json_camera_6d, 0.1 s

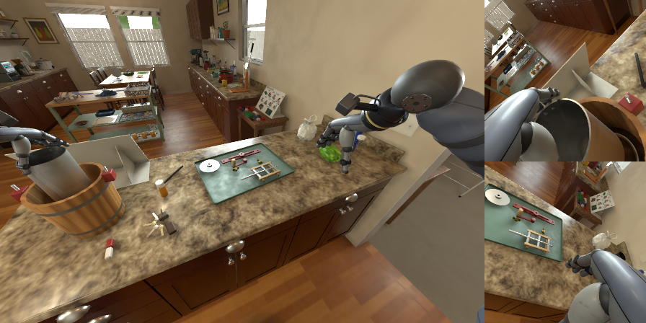R 246 -18 443, 0 79 61, -12 -60 79, 96, tips 15 -12 123, 21 106 124, 4 106 125, -13 107 122, -28 104 102. L -614 -6 512, 0 78 63, 15 62 -77, 96, tips -2 9 120, 23 -125 115, 3 -111 121, -15 -107 119, -31 -112 97. Base. Camera 1513, 0 -79 -61
{"right": {"position": [0.246, -0.018, 0.443], "rotation": [-0.992, 0.075, -0.098, -0.123, -0.604, 0.788], "gripper": 0.096, "thumb": [0.015, -0.012, 0.123], "index": [0.021, 0.106, 0.124], "middle": [0.004, 0.106, 0.125], "ring": [-0.013, 0.107, 0.122], "little": [-0.028, 0.104, 0.102]}, "left": {"position": [-0.614, -0.006, 0.512], "rotation": [0.988, -0.095, 0.121, 0.154, 0.620, -0.769], "gripper": 0.096, "thumb": [-0.002, 0.009, 0.120], "index": [0.023, -0.125, 0.115], "middle": [0.003, -0.111, 0.121], "ring": [-0.015, -0.107, 0.119], "little": [-0.031, -0.112, 0.097]}, "base": [0.000, 0.000, 0.000]}

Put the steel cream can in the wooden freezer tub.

{"right": {"position": [0.247, -0.017, 0.443], "rotation": [-0.992, 0.074, -0.098, -0.123, -0.604, 0.787], "gripper": 0.096, "thumb": [0.015, -0.012, 0.123], "index": [0.021, 0.106, 0.124], "middle": [0.004, 0.106, 0.125], "ring": [-0.013, 0.107, 0.122], "little": [-0.028, 0.104, 0.102]}, "left": {"position": [-0.613, 0.032, 0.541], "rotation": [0.988, -0.094, 0.121, 0.153, 0.622, -0.768], "gripper": 0.096, "thumb": [-0.004, -0.022, 0.123], "index": [0.023, -0.125, 0.115], "middle": [0.003, -0.095, 0.122], "ring": [-0.014, -0.090, 0.122], "little": [-0.031, -0.112, 0.097]}, "base": [0.000, 0.000, 0.000]}
